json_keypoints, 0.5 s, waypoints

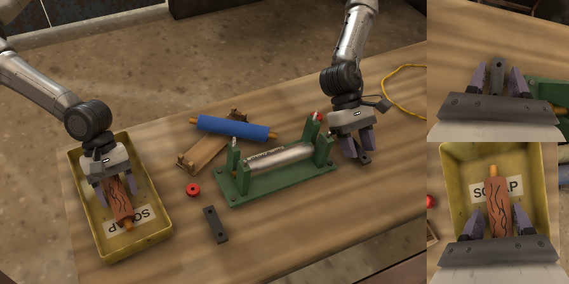R 612 -352 32, 61 5 -79, 8 -100 0, 56. L 711 211 35, 76 0 -66, 0 -100 0, 44. Base. Camera 1078 -319 738, -58 24 -78, 38 93 0
{"right": {"points": [538.7, -358.0, 126.4, 608.9, -313.9, 31.7, 615.2, -389.5, 31.5]}, "left": {"points": [620.0, 210.8, 113.5, 710.8, 179.3, 34.8, 710.5, 243.0, 34.8]}, "base": [0.0, 0.0, 0.000]}

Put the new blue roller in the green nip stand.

{"right": {"points": [537.0, -352.9, 163.5, 607.3, -308.7, 68.9, 614.1, -384.3, 69.0]}, "left": {"points": [620.0, 210.4, 114.0, 710.7, 178.8, 35.4, 710.5, 242.5, 35.3]}}
